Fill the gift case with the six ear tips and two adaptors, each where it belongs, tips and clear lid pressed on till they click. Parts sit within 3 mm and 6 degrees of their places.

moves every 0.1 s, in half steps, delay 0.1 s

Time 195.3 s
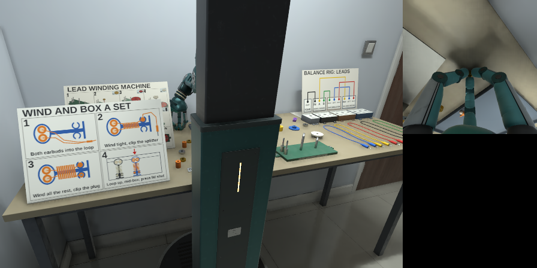C523 R474613532500600500588500548008t500488652i511506652m489506653e505540478

R500470500500502500500
R502442500502508502500
R508422499506516505500
R522408496510524505500
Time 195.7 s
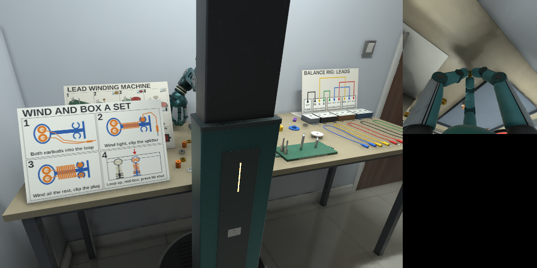C523 R474604532499600502590500544008t500488652i511506652m489506653e506540476

R541408492512530505500
R557418492510534505500
R569434491510536505500
R577450490508538505500
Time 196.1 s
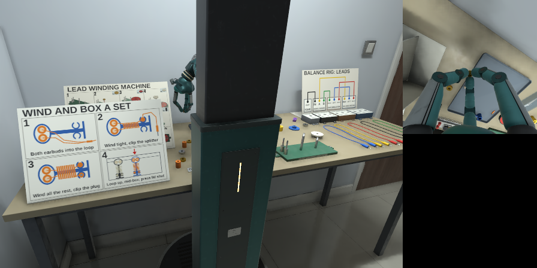C523 R485584531496599511598501521008t500488652i511506652m489506653e511543464

R582462488508538503500
R583472490506538501500
R583478490502538500500
R583480490500538500500
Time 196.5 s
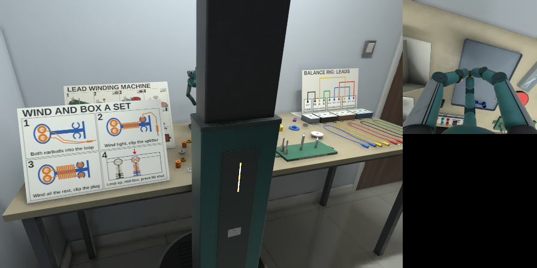C523 R503578528497599516600504493008t500488652i511506652m489506653e512543456

R583480490500538498500
R583482490500538496500
R581484490503538494500
R584484488505538492500
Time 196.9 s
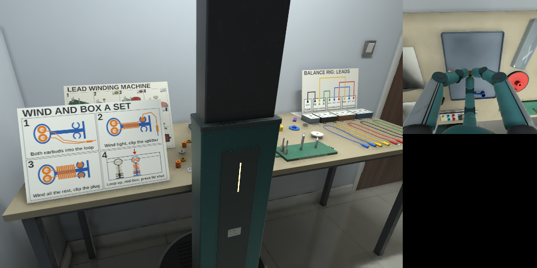C523 R520574526503599517594503467008t500488652i511506652m489506653e511543454

R586484488507536493500
R590484489509536493500
R594486489511536493500
R598488488511534493500
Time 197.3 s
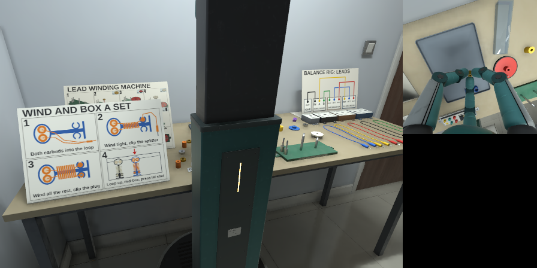C523 R539570523512597521582502443008t500488652i511506652m489506653e511543454

R600490488511530495500
R587494491510524497500
R567498493506516499500
R541500496502508498500
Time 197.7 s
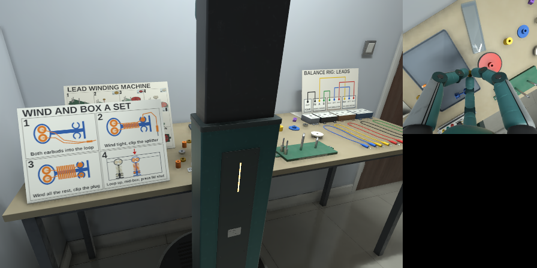C523 R557569521517595525571505430008t500488652i511506652m489506653e514543456

R520500498500504498500
R508500499
hold
hold
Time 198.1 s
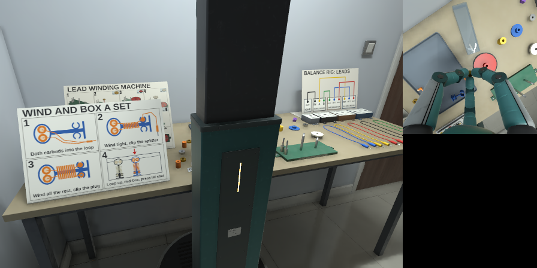C523 R560569521518595525570505429008t500488652i511506652m489506653e515543457

hold
B500500502
B498500507
B495500516
B492500525
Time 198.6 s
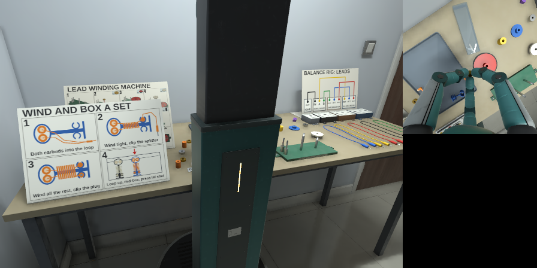C523 R559569521518595525571505429008t500488652i511506652m489506653e515543456

B490500533
R498500498 B488500540
B486499548
B484499555
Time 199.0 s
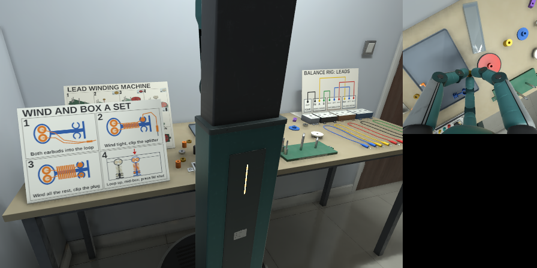C523 R552569521516595527577505437008t500488652i511506652m489506653e514543451

B482499561
B480499566
B478499572
B477498576
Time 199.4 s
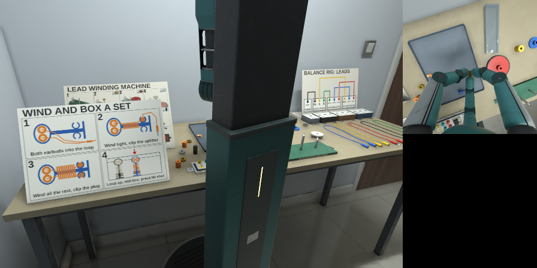C523 R538569518511595529588505452008t500488652i511506652m489506653e514543442

R500500500 B476498580
B476498582
B475498583
B474498586
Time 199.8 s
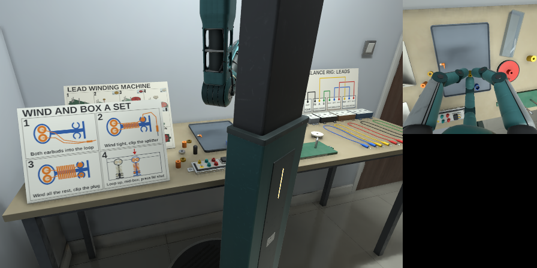C523 R524569513504595531596505471008t500488652i511506652m489506653e515543435

B474498585
B475498586
B475498584
B475498582
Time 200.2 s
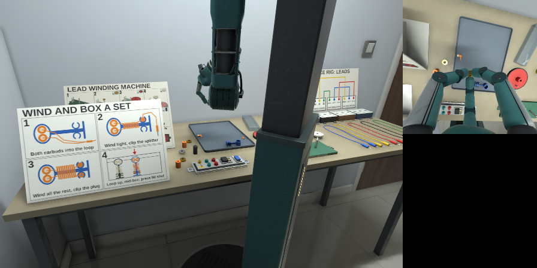C523 R507569500496595531600505499008t500488652i511506652m489506653e521543422

B476498578
B478498574
B479498569
B481498565
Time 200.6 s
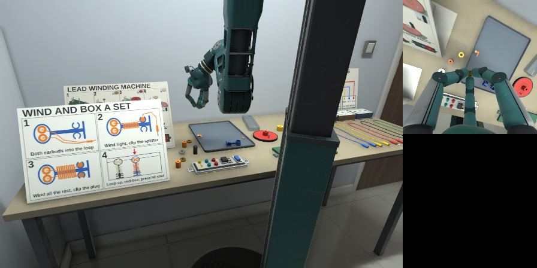C523 R496569487489595529598505522008t500488652i511506652m489506653e528543414

B482498559
B484498552
B486499544
R500500502500500502500t500502499i499498499m501498499 B489499537
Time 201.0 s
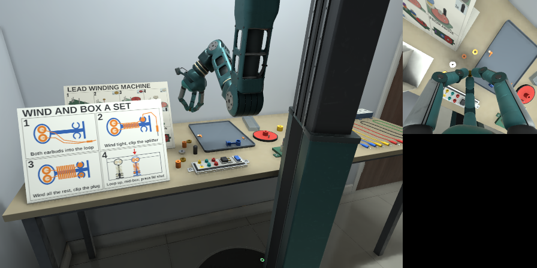C523 R491569476484595527592505538008t500488652i511506652m489506653e534543410

R500500502 B491499530
B493499523
B496499515
R500500500 B498499507
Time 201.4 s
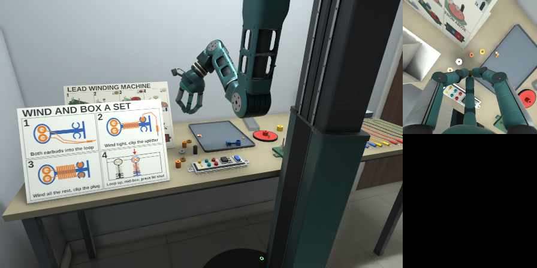C523 R489569471481595525589506545008t500488652i511506652m489506653e536543408

B493499505
B480499508
B465499512
B452499514
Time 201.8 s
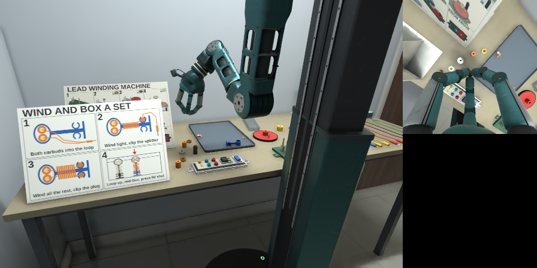C523 R489570469481595525588505547008t500488652i511506652m489506653e540543408

B443499518
B438499521
B438499521
B441499521
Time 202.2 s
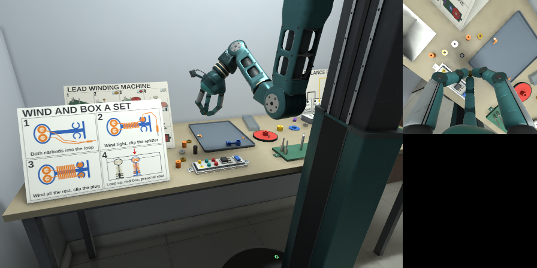C523 R510569466479595523585506552008t500488652i511506652m489506653e562543407

B448499519
B459499515
B472500509
B486500502
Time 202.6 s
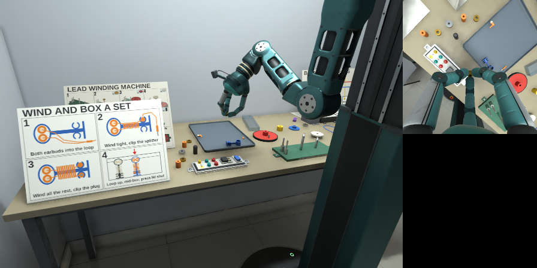C523 R530569463477595522581506558008t500488652i511506652m489506653e587543408

R492502499500500498500 B496500495
B499500485
B497500472
B494500457
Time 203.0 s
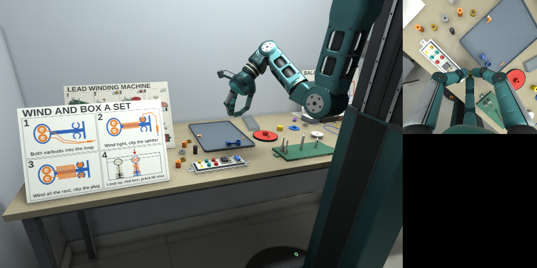C523 R533569466479595523583505555008t500488652i511506652m489506653e588543409

R508498503 B492500445
R508498503 B490500434
B489501427
R498500500 B489501422
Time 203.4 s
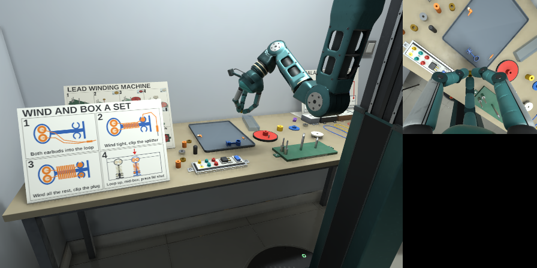C523 R548569478483595526591506541008t500488652i511506652m489506653e593543413

R498500500 B489501421
B490501423
B490501426
B490501433
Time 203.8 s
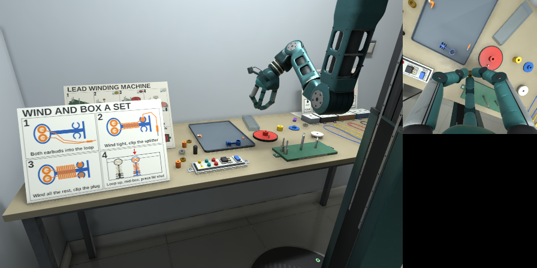C523 R569569490489595529598505520008t500488652i511506652m489506653e599543417

B491500443
B494500455
B496500468
R496500500 B497500483
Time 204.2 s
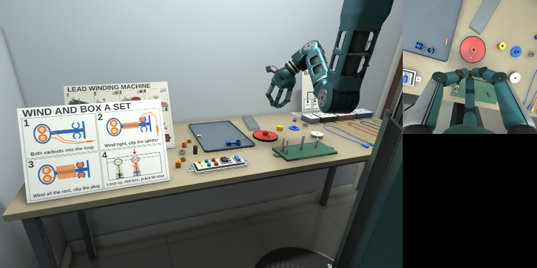C523 R586569495493595530600506504008t500488652i511506652m489506653e603543419

hold
R498500500
hold
hold
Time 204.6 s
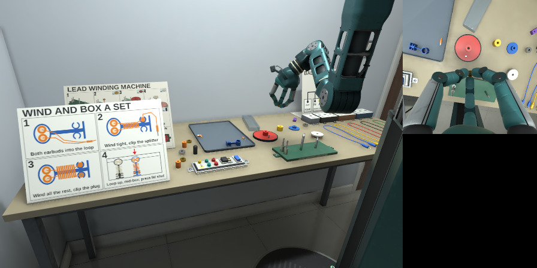C523 R588569496494595531600505502008t500488652i511506652m489506653e603543419

hold
hold
R491500493
R476500483498500500500
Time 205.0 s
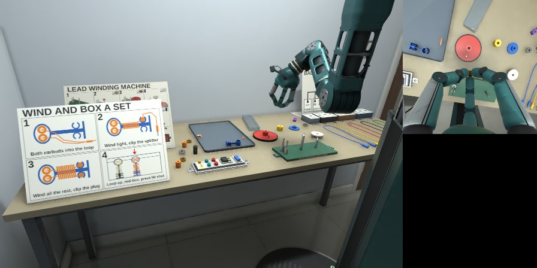C523 R587569495494595531600505502008t500488652i511506652m489506653e603543418

R455500467496498500500
R438500454494496499500
R425502444492496499500
R418502439488496501500i498498499
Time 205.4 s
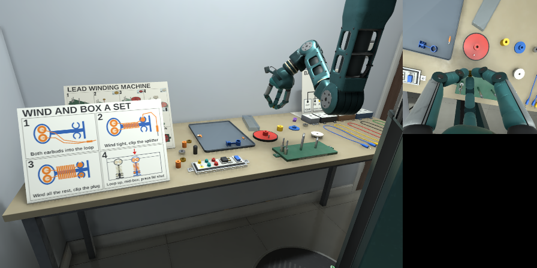C523 R577569488494596527600505504008t500488652i511506652m489506653e603543413

R416500439486494503500
R415502441485494505500
R413502441485494507500
R414502439485492509500
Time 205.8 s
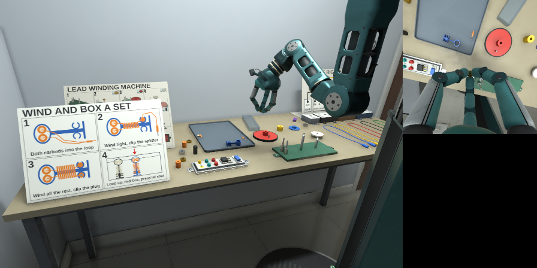C523 R559570475493598518600506507008t500488652i511506652m489506653e604543411

R416500439489492509500
R416500439493492507500
R414502437493492505500
R412502437494494503500
